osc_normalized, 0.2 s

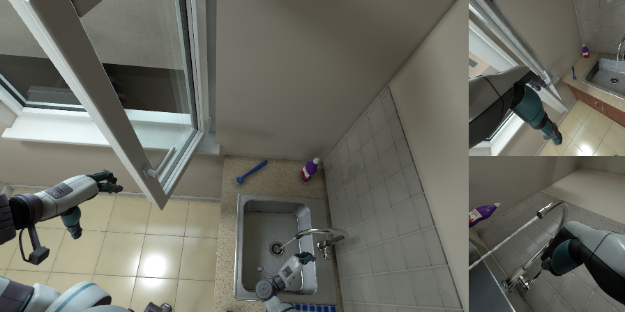R 677 -478 314, 69 -60 -41, 50 -1 87, 0, tips 21 49 153, 30 64 155, 6 63 154. L 367 198 878, 0 0 -100, -100 0 0, 119, tips 21 14 152, 30 -130 154, 6 -130 154. Camera 343 -168 1541, 45 17 -88, 47 -88 7

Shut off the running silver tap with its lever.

[0.013, -0.003, -0.001, 0.000, 0.000, 0.001, 1.00, 0.000, 0.000, 0.000, 0.000, 0.000, 0.000, 0.000, 0.000, 0.000, 0.000, 0.001, 0.000, 0.000, 0.000, 0.001, -1.00, 0.000, 0.000, 0.000, 0.000, 0.000, 0.000, 0.000, 0.000, 0.000]
